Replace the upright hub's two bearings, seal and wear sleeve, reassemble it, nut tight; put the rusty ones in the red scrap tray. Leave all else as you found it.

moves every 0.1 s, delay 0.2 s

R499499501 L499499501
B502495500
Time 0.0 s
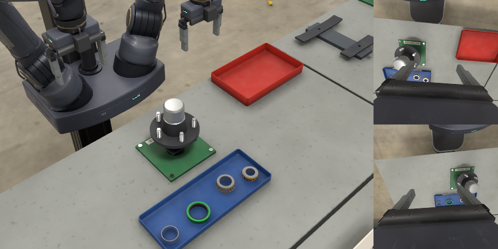C545 R434660456500600501577499564110e369623494 L508674509500600500577500564110e486621584

B507484500
B513473499
B514470499
B511477500
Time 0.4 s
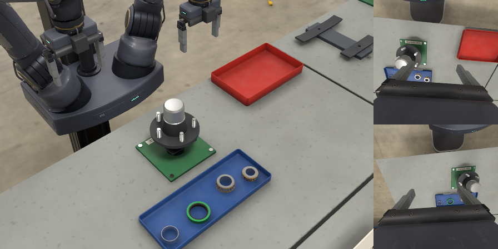C545 R432660452500600501577500564110e367623491 L506674505500600500577500564110e484621581

R500499503
hold
hold
hold
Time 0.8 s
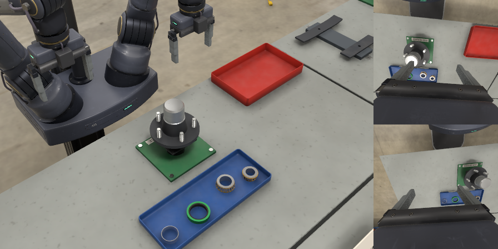C545 R428660443500600501577499564110e363623482 L501674496500600500577500564110e480621571

hold
hold
hold
hold
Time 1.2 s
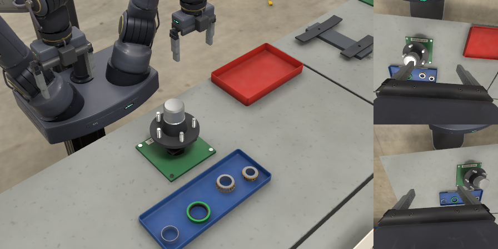C545 R428660444500600501577499564110e363623482 L502674496500600500577500564110e480621572

R513504507500500500468 L508505513500500500460
R527509513 L517512525500500500460
R537512518 L524516535500500500460
R540514520 L525517538500500500460
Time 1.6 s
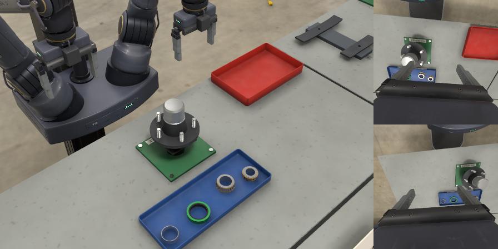C545 R432662445500600501577499564110e364623481 L504675500500600500577500564110e480621573

R541514521 L523516534500500500468
R541514520499500499500 L517512527
R542515520 L509506516
R541514520 L502501505
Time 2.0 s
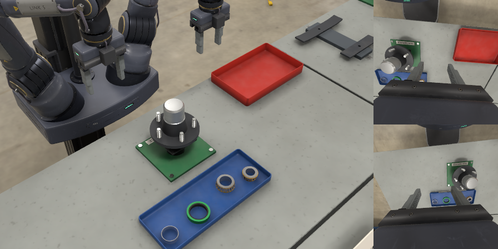C545 R450668454499600501577500564078e375624476 L515683515500600500577500564058e479622583

R540514519
R541514519
R541515520
R539517519
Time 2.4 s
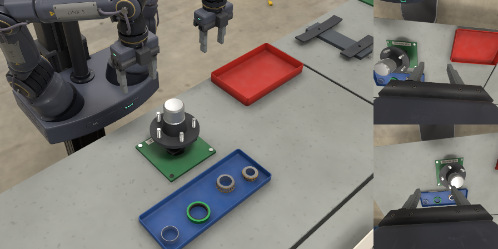C545 R469675462499600500577500564078e390626473 L517684517500600500577500564058e479622586

R531522515
R522526511
R512528507
R504525502
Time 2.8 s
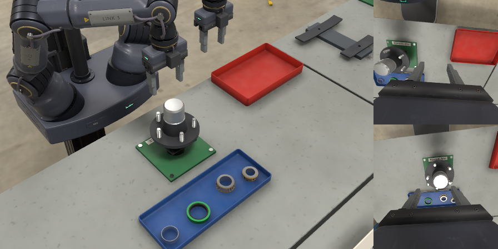C545 R485684469499600500577501564078e406631473 L517684517500600500577500564058e479622586

R499514500
hold
hold
R499499500
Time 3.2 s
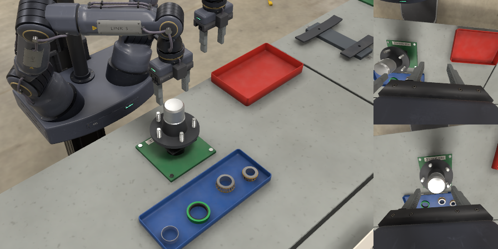C545 R487692470500600500577500564078e409633473 L517684517500600500577500564058e479622586

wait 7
R498499501 L498499501
hold
hold
hold
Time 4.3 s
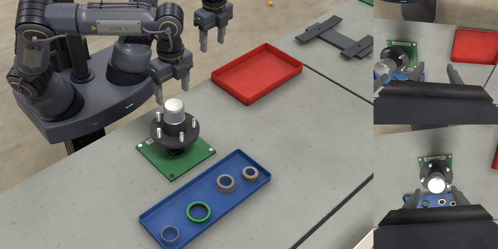C545 R487692470500600500577500564078e409633473 L517684517500600500577500564058e479622586

R499509500
R499519501
R499524501e502505493
R499525501
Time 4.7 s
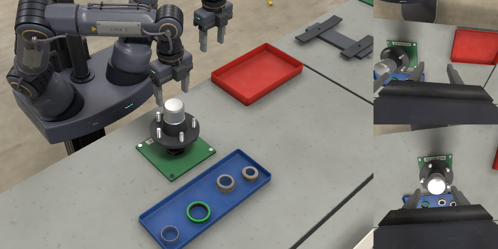C545 R487695470500600500577500564078e409633472 L516684517500600500577500564058e479622586

R499524500
R499519501500499499500
R499511501
R499503500
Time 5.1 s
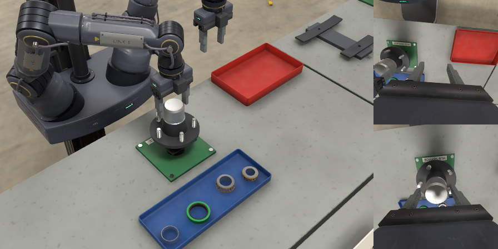C545 R487706471500600500577500564078e410634470 L516684517500600500577500564058e479622586

hold
R499499500500500500460
R499499500500500500460
R499499500500500500460
hold
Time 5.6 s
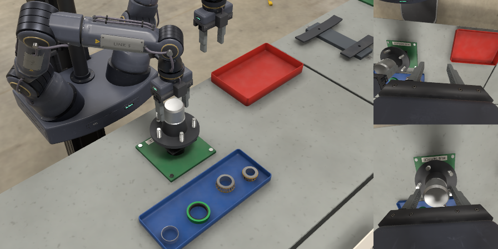C545 R487708471500600500576500565078e410635470 L516684517500600500577500564058e479622586

R498500501500500500460
R498500500500500500490
R498500500500500500490
R498500500500500500490
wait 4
R498495500
R498490500
R498484500
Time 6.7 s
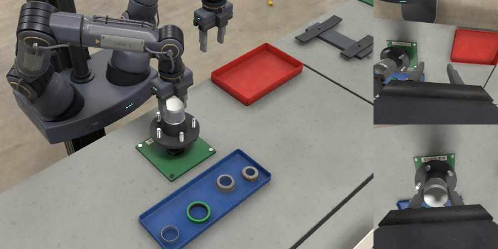C545 R487708471500600500576500565060e410635469 L516684517500600500577500564058e479622586

R498475501
R498468502
R495460504
R480470512
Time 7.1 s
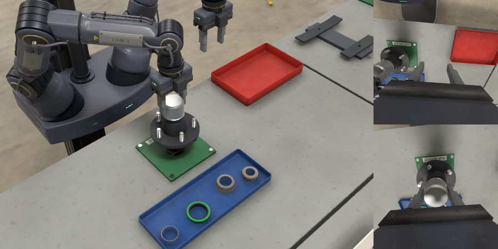C545 R487702471500600500576500565060e409634470 L516684517500600500577500564058e479622586

R465488521
R457502526
R457511526
R460520525 L499499500
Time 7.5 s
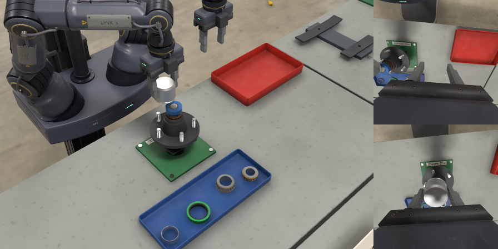C545 R479691476500600500576500565060e400629474 L516684517500600500577500564058e479622586

R464528522
R472536517
R480543512
R488548507
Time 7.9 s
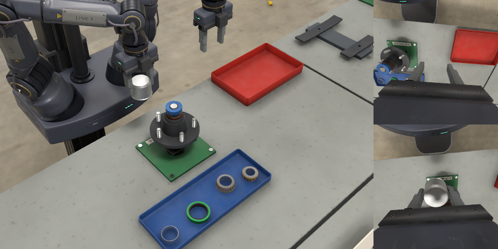C545 R462700487500600500576500565060e386624478 L516684517500600500577500564058e479622586

R494550503e519507489
R498550502
R499547501
R499539501
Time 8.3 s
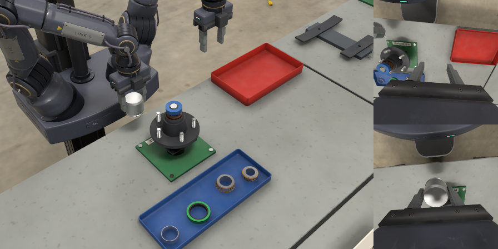C545 R456721490500600500577500564060e389625476 L516684517500600500577500564058e479622586

R499531501
R499522501
R499517500500500500513
R499509500
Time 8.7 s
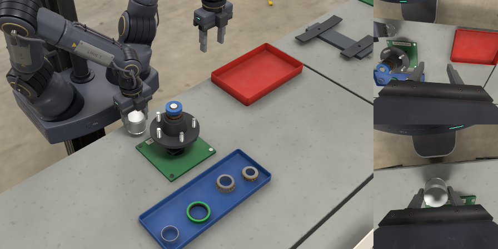C545 R456739490500600500577500564060e400629472 L516684517500600500577500564058e479622586

hold
hold
hold
hold
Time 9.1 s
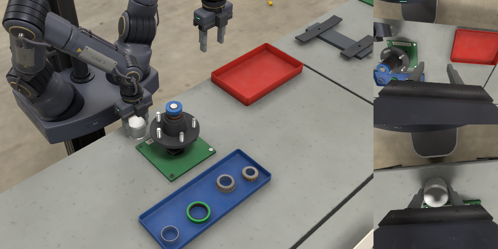C545 R456744490500600500577500564064e403630472 L516684517500600500577500564058e479622586

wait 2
R499484500
R499468500
R499457500
R499452500500500500487
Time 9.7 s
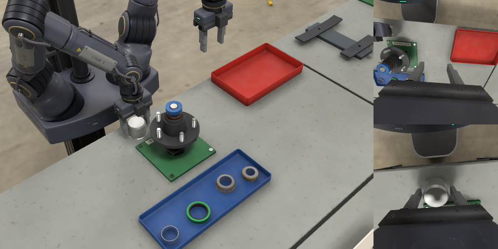C545 R456742490500600500577500564073e401630472 L516684517500600500577500564058e479622586

R500450499
R502449498
R508450495
R515454491
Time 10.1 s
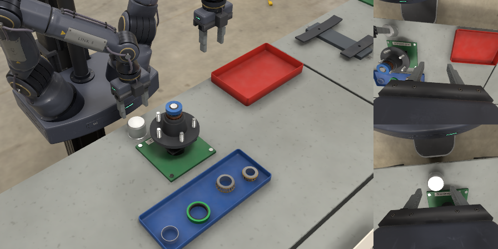C545 R456721490500600500576500564073e389625476 L516684517500600500577500564058e479622586

R523460486
R531468481
R537477477e531511489
R539485475
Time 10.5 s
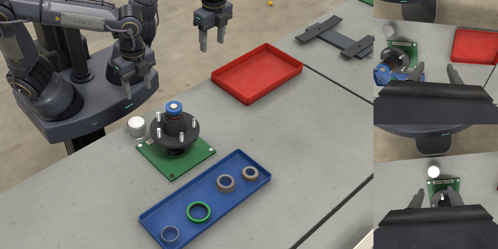C545 R463701486500600500576500565060e387624477 L516684517500600500577500564058e479622586

R540493475
R536500478
R523511485
R511520492
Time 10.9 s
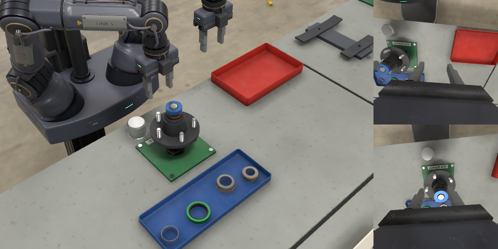C545 R480693475500600501576500565060e402630473 L516684517500600500577500564058e479622586

R504523497
R500521500
R499513500
hold
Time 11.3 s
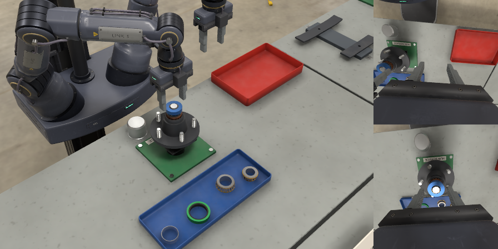C545 R487701471500600500576500565060e409634471 L516684517500600500577500564058e479622586

hold
R498499501500500500460
R498499501500500500460
R499499501500500500460
hold
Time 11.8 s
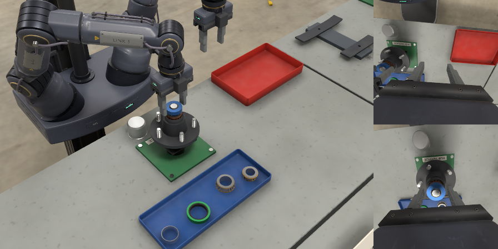C545 R487704471500600500576500565060e410634470 L516684517500600500577500564058e479622586

R499500500500500500460
R498500500500500500490
R498500500500500500490
R499500500500500500490
hold
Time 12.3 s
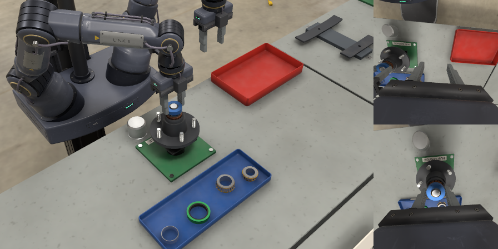C545 R487704471500600500576500565046e410634470 L516684517500600500577500564058e479622586

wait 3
R499485500
R497473497
R488478485
R478493471
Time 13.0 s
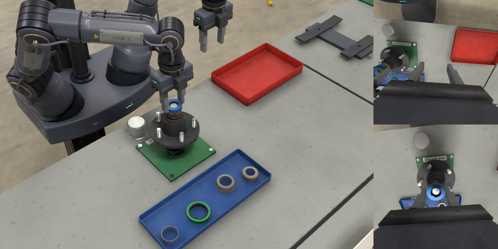C545 R487700470500600500576500565046e409634471 L516684517500600500577500564058e479622586

R473507464
R472515462
R474521463e480502485
R476526466e484504485
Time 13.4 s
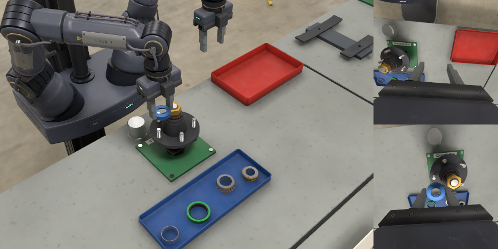C545 R478699458500600501576500565046e402632468 L516684517500600500577500564058e479622586

R478533471e489506487
R481538475499500500500
R486543481
R491546488
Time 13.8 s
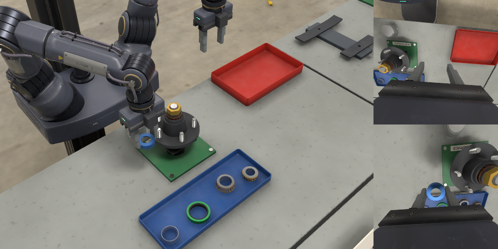C545 R468712443500600500576500565046e395634462 L516684517500600500577500564058e479622586

R495548495
R497548498
R499539500
R499529501
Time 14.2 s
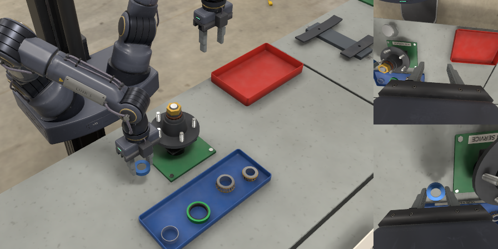C545 R465733438500600500576500565046e396638457 L516684517500600500577500564058e479622586

R500521501
R499516500500500500514
R499509500
hold
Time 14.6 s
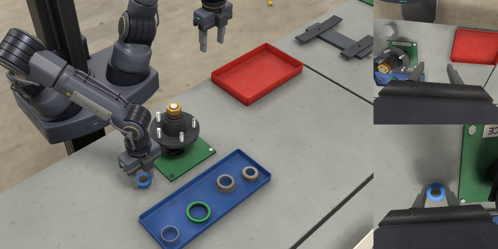C545 R465746438500600500576501565046e401643454 L516684517500600500577500564058e479622586

hold
hold
hold
R499485501
R499469501500501499500
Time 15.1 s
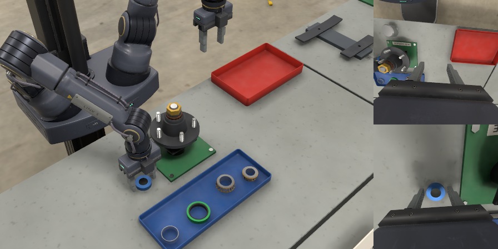C545 R465748438499600500576501564060e402644453 L516684517500600500577500564058e479622586

R500458501500507499500e486487509
R499453500500516500490e487486511
R499450500500527500500
R500449501500537500500
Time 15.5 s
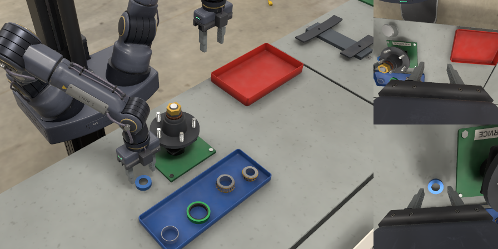C545 R465736438500600500579500561060e398640456 L516684517500600500577500564058e479622586

R502451505501542500500
R505452509501545500500
R510457515500547500500
R514464522500547500500
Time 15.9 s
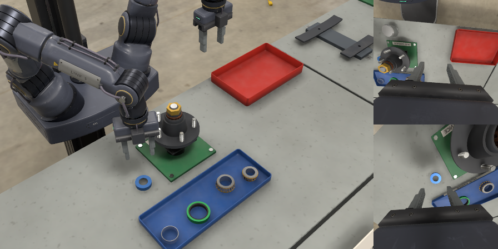C545 R465714439500600500599500514050e394633464 L516684517500600500577500564058e479622586

R519471530500547500500
R522478534500546500500
R525485538500544500500
R526491539500541499500
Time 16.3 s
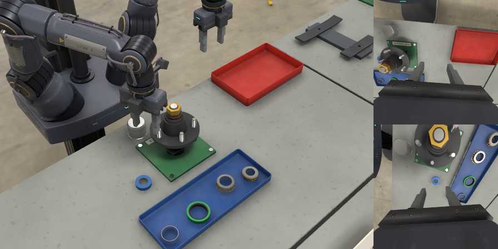C545 R472698448500600500584500446050e398628472 L516684517500600500577500564058e479622586

R524497538500537499500e520502515
R520504532500531500500
R513513520500521500500
R506520510500510499500
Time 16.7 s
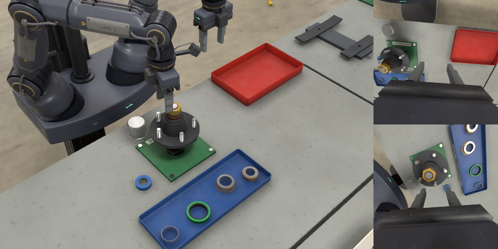C545 R483693465500600500536500407050e406628480 L516684517500600500577500564058e479622586

R500524503500504499500
R499521501500501500460
R498512500500500500460
R498503500500500500460
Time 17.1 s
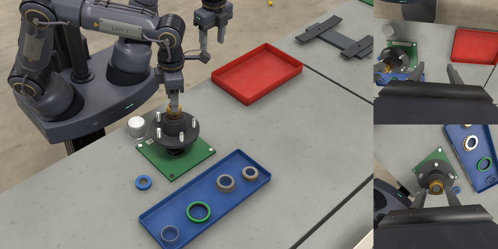C545 R487701471500600500516500401050e411629483 L516684517500600500577500564058e479622586

hold
R499499502501499500464
hold
hold
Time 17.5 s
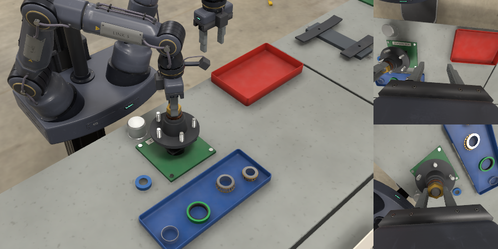C545 R487705470500600499516499401036e411630483 L516684517500600500577500564058e479622586

hold
R499499501501489500500
R499499500500477500500
R499499500500472500500
R499499500500470500500
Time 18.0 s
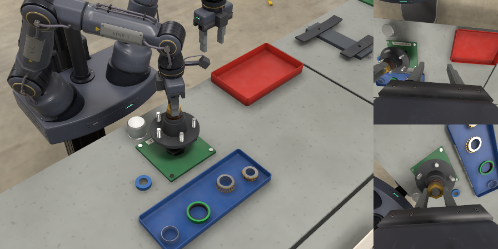C545 R487705470500600500527500404036e411630482 L516684517500600500577500564058e479622586

R499499500500459500500
R499499500500448500500
R499499500500442500500
R499499501500442500500e499507484
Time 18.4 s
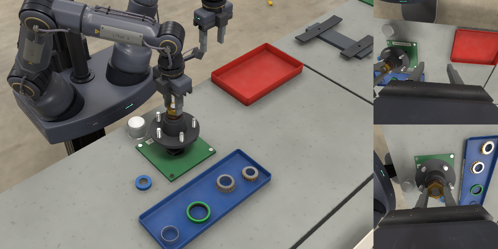C545 R488705470500600500573500432036e411631479 L516684517500600500577500564058e479622586

R499499501499443501500
R499499501499443501500
R499499501499443500500
R499499501499441500500
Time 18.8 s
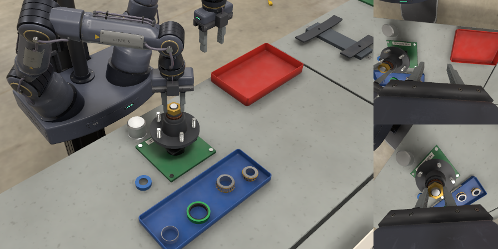C545 R488705470500600500599500513036e410633473 L516684517500600500577500564058e479622586

R498499501499443501500
R498499501499443500500e501509486
R498499501499442500500
R498499501499443500500
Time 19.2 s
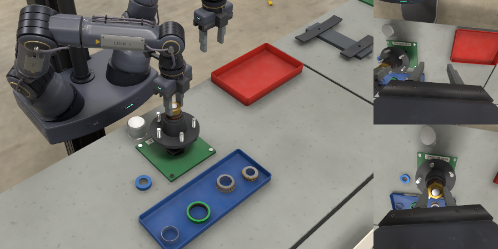C545 R488705470500600501552499585036e410636468 L516684517500600500577500564058e479622586

R498499501499442500500
R498499501498442500500
R498499501498443500500e501510488
R498499500498442500500
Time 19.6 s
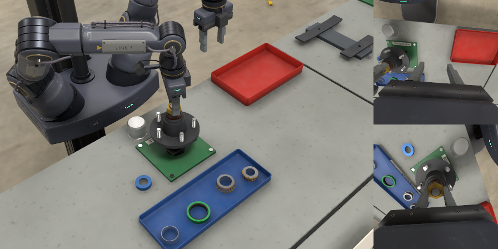C545 R488705470500600501468499595036e410640462 L516684517500600500577500564058e479622586

R498499500499443499500
R498499500499444499500
R498499500499443499500
R498499500499442499500e501512488
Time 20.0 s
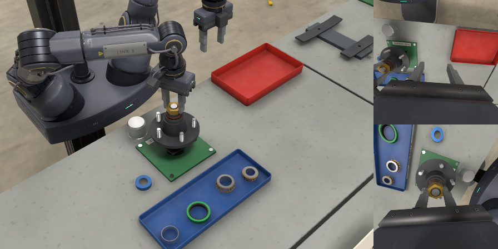C545 R488705471499600501407499536036e411644457 L516684517500600500577500564058e479622586

R498499500499443499500
R498499500499443499500
R499499499499443499500
R499499499499446499512e502512491
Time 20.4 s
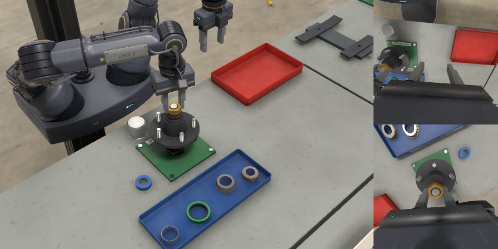C545 R487705471499600501413499451036e412649453 L516684517500600500577500564058e479622586

R499499500499467499500
R499499500500488499500
hold
hold
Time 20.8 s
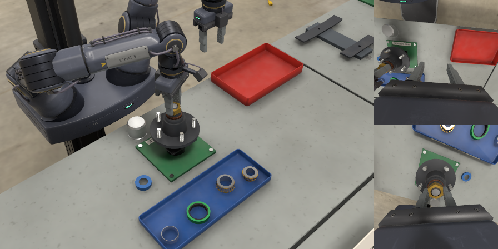C545 R487705470499600500458500409040e412653450 L516684517500600500577500564058e479622586

hold
R499499500500504500500
R499499501500524500500
R499499501500546500500
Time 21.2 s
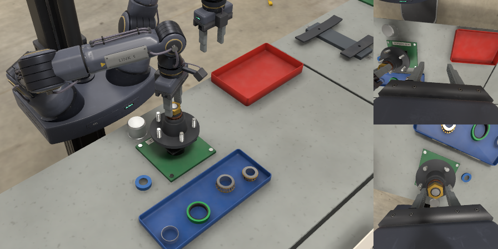C545 R487705470500600500457500410048e412653450 L516684517500600500577500564058e479622586

R499499501500556500500e498490508
R500499500500557499500
R499500500500556499500
R499500501500557500500
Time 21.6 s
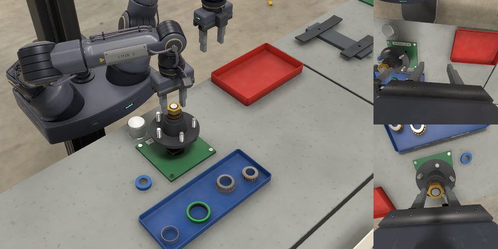C545 R488704471500600500410500456048e411650452 L516684517500600500577500564058e479622586

R499499501501557500500e500491509
R499499500501557499500
R499499500500558499500
R499499500500558500500
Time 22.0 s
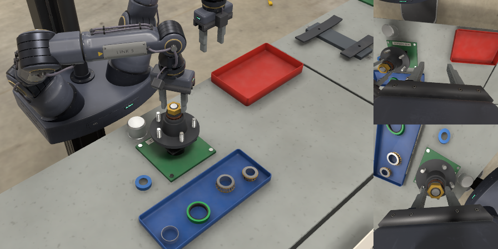C545 R488704471500600500409500541048e411645457 L516684517500600500577500564058e479622586

R499499500500556500500e501493509
R499500500501556500500
R499499500501557500500
R499499500500556499500
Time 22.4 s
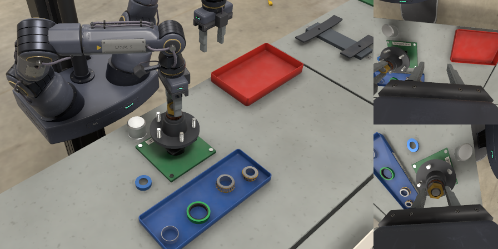C545 R488705470500600500473500596048e410640462 L516684517500600500577500564058e479622586

R498499501500556499500
R498499501500556500500
R499499500500557500500e502495509
R499500500500557500500
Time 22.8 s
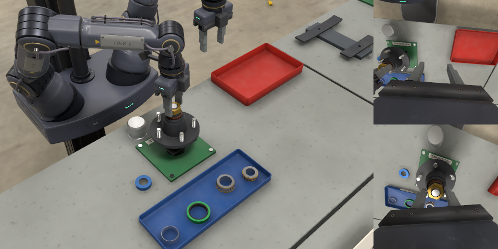C545 R488704470500600500557500582048e410636467 L516684517500600500577500564058e479622586

R498500500501558499500
R498499501500556499500
R498499500500557500500
R499499500500557500500
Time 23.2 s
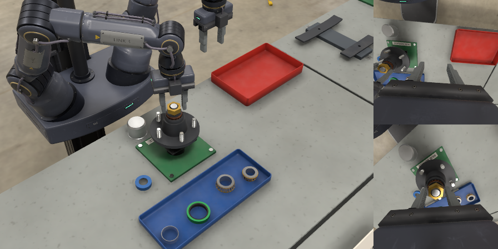C545 R488705470500600500599500510048e410633472 L516684517500600500577500564058e479622586

R499499500500557499500
R499499501500554499460e501497509
R499500501500532500460
R499500500500511500460
